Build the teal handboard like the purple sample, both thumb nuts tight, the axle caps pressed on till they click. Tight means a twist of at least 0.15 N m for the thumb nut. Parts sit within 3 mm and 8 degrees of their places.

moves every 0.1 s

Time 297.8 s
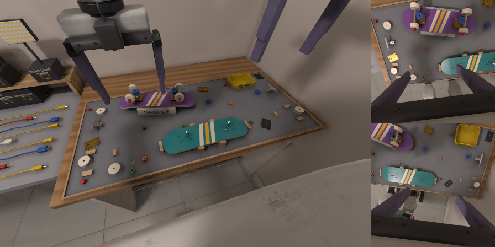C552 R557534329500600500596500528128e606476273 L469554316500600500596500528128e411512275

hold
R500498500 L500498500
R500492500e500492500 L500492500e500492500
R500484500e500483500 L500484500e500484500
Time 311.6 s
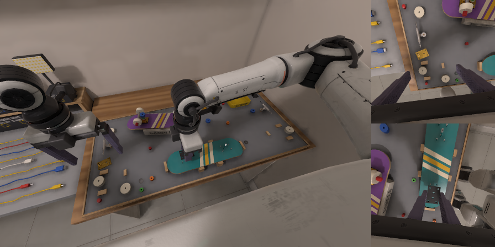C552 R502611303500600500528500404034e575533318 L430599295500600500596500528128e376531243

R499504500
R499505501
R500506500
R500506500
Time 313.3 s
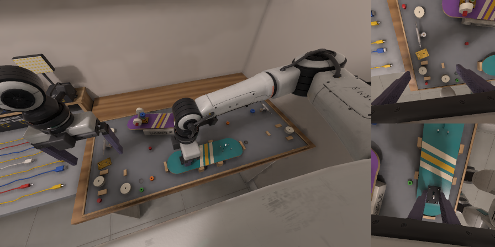C552 R502624303500600500528500404034e573539318 L430599295500600500596500528128e376531243

hold
hold
R500501500500501500514
R500501500500501500508
hold
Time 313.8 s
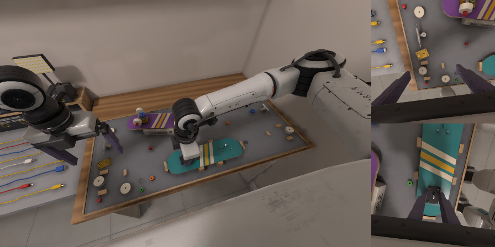C552 R502624303500600500528500404034e573539318 L430599295500600500596500528128e376531243

hold
hold
hold
R500494500
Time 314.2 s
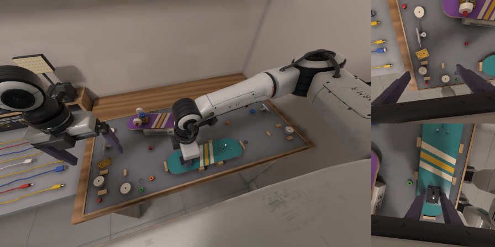C552 R502624303500600500528500404041e573539318 L430599295500600500596500528128e376531243

R500481500
R500472501
R500470500
R506474506500502501523
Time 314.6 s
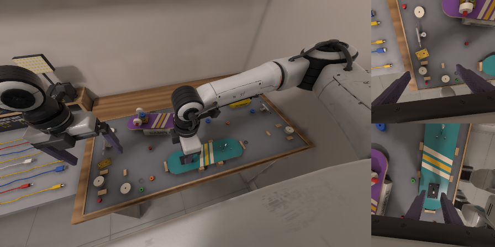C552 R502613303500600500528500404042e574534318 L430599295500600500596500528128e376531243

R516482517499507503500
R525491527498512504500
R531499533499514505500
R533503536500515506500
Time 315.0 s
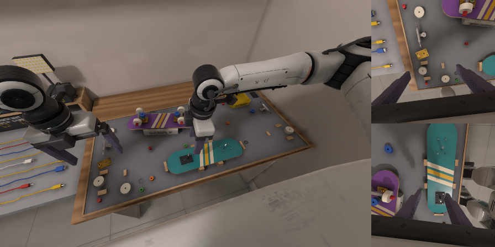C552 R512608314494600499512500401065e590532313 L430599295500600500596500528128e376531243

R534504537500516506500
R534504537500516505500e536499479
R534504537500516505500
R534503537501516506500
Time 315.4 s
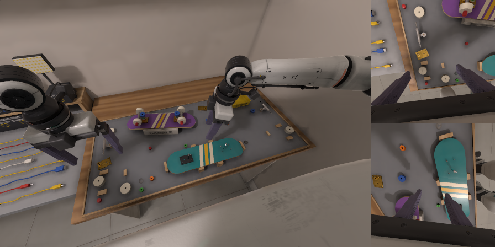C552 R527610330485599502487500401065e607533304 L430599295500600500596500528128e376531243

R535504537502516506500
R535503537502516505500
R534503537502517505500
R535504537503517506500
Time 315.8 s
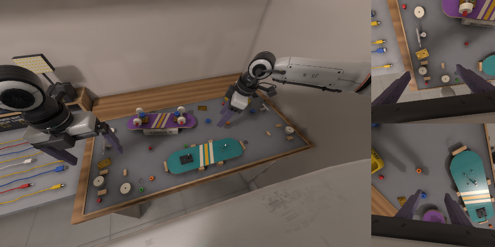C552 R542611346477597508463499407065e616534296 L430599295500600500596500528128e376531243

R536504538504516506500
R535503538504516505500
R534503538504517505500
R536504538504517504500e503498497
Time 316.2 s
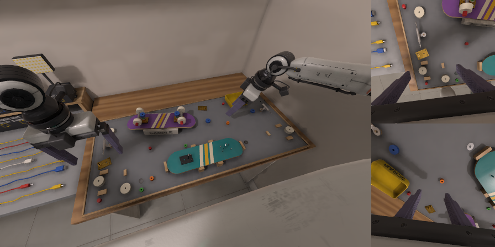C552 R556613361473594518444500417065e621535291 L430599295500600500596500528128e376531243

R536504539504517504500e500499500
R536503539505517504500
R536504538505517504500
R536503539506517504500
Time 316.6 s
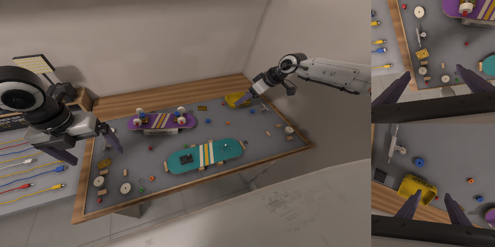C552 R574615380473591532422499437065e620536291 L430599295500600500596500528128e376531243

R535504539506517503500
R536504540506517503500
R536504540507517503500
R536504538507517502500
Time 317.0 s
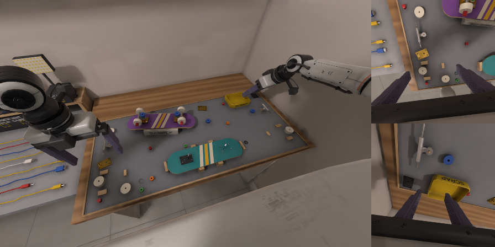C552 R590617398479586546409499459065e617540295 L430599295500600500596500528128e376531243

R534503537506517501500
R526507530505513501500
R514512518503507500500
R506512507502503499500
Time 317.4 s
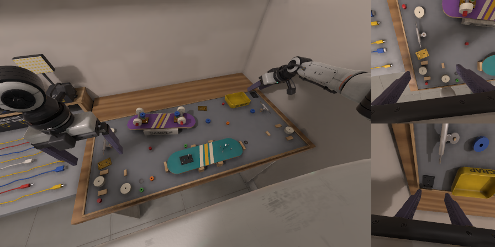C552 R602620410486582555403499477065e609544301 L430599295500600500596500528128e376531243

R501506503
R500502500
R499500500500500500500
hold
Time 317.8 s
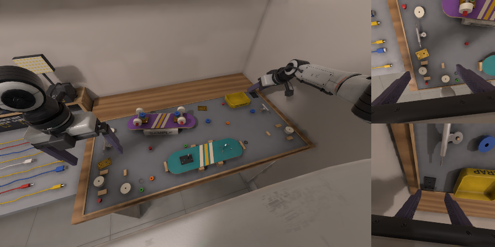C552 R602622411487582556402500478065e609545301 L430599295500600500596500528128e376531243

R500504501
R499512502
R499516502
R500514501
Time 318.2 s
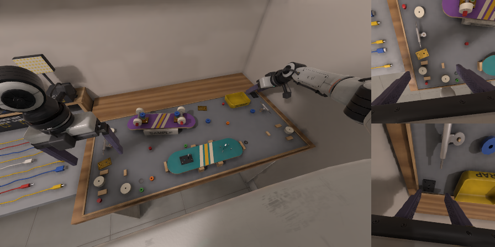C552 R602625411487582556402500478065e606547302 L430599295500600500596500528128e376531243

R500510501
R500508500
R500506500
hold
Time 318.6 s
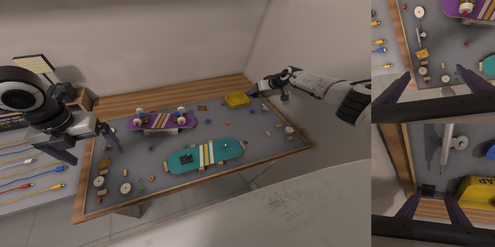C552 R602629412487582556402500478065e605550303 L430599295500600500596500528128e376531243

hold
R500500500500500500460
R500500500500500500460
R500500500500500500460
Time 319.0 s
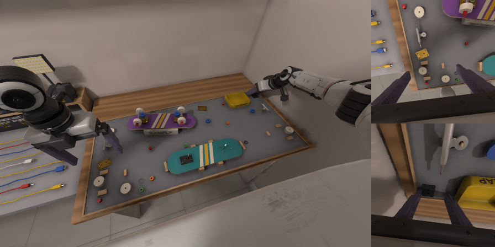C552 R602629412488582556402500478065e605550303 L430599295500600500596500528128e376531243

hold
R500500500500500500477
hold
hold
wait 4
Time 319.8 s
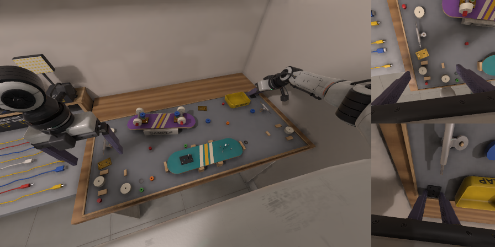C552 R602629412488582556402500478033e605550303 L430599295500600500596500528128e376531243

R500494500
R498486499500499500500
R492477489500494500500
R486472476499489500500
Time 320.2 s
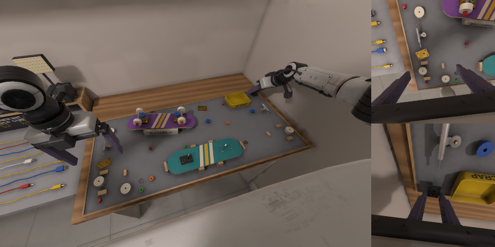C552 R600624410486582556403501474033e609546300 L430599295500600500596500528128e376531243

R480471467499485501500
R476473462500481501500
R474476459500479501500
R472479457499479501500
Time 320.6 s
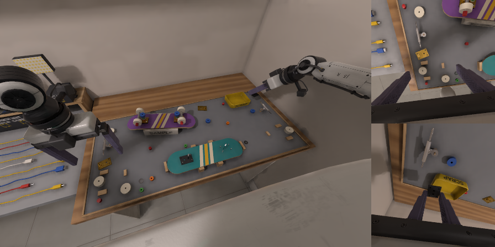C552 R589611392470582549415501447033e623539288 L430599295500600500596500528128e376531243

R471485455499478500500
R471491454500477500500
R470496453499476501500
R469499452499476501500
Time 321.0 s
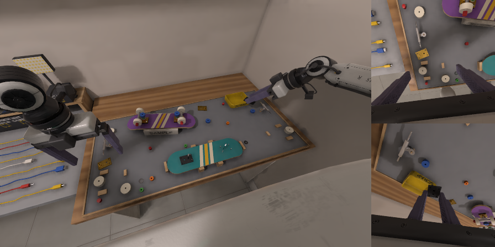C552 R577607371455582536438501422033e629535278 L430599295500600500596500528128e376531243

R469500453499476501500
R470501453499477500500
R470500452499477500500
R470500452499476501500
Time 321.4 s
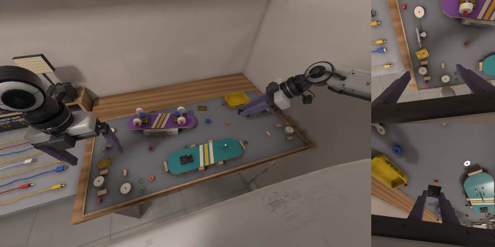C552 R565607353447582521464501407033e632534273 L430599295500600500596500528128e376531243

R470500453500476501500
R470499454500477500500
R471498454499477500500
R471498454499478500500
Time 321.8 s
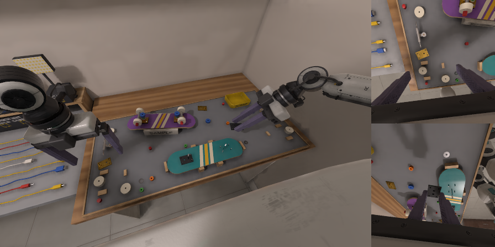C552 R551607330443582499503501400033e632533272 L430599295500600500596500528128e376531243

R472498455499479500500
R475499460499480501500
R483505473499486501500
R492511487500493500500
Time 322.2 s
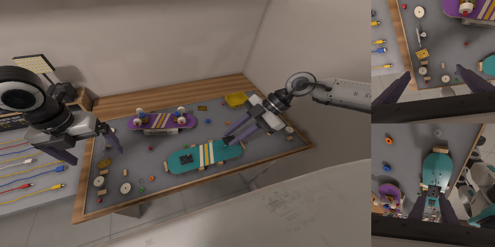C552 R542607316445582485526500404033e631535274 L430599295500600500596500528128e376531243

R497509495
hold
hold
hold
R501502500
